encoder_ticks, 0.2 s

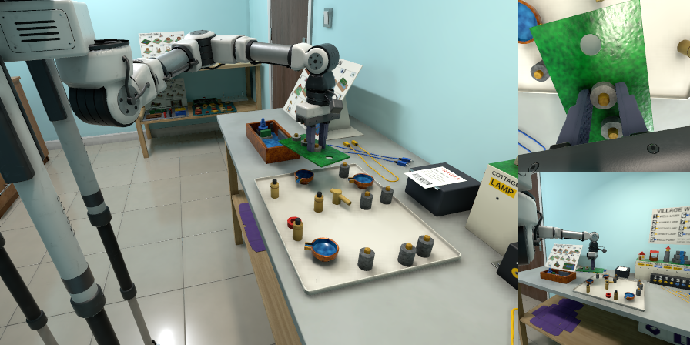R joints -51 98 90 107 82 87 24, 720 -28 920, -1 0 -100, -99 -16 1, 27. Torso joints 624. Base. Camera 315 -689 1262, 29 83 -48, 93 -35 -4
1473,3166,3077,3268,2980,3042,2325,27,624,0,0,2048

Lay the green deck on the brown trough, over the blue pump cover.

1415,3172,3080,3276,2982,3036,2095,16,626,0,0,2048
